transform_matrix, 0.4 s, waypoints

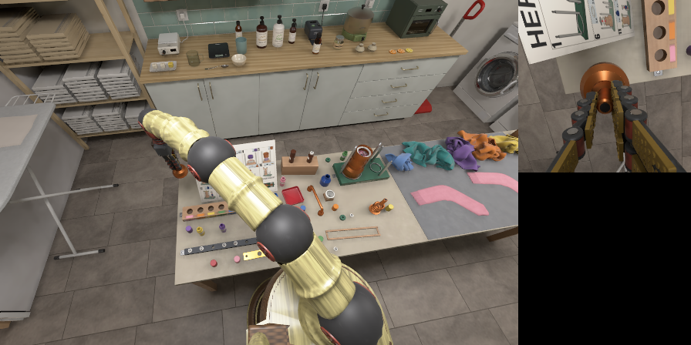R 635 556 1059, 0 0 -100, -100 0 0, 16. Base. Camera 50 199 1893, 53 -2 -85, -3 -100 1
matrix: 0.002 -1.000 0.002 0.635 -1.000 -0.002 -0.003 0.556 0.003 -0.002 -1.000 1.059; gripper: 0.016
base: 0.000 0.000 0.000

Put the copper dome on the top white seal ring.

matrix: 0.001 -1.000 -0.001 0.640 -1.000 -0.001 -0.006 0.486 0.006 0.001 -1.000 1.113; gripper: 0.000
base: 0.001 0.000 0.000
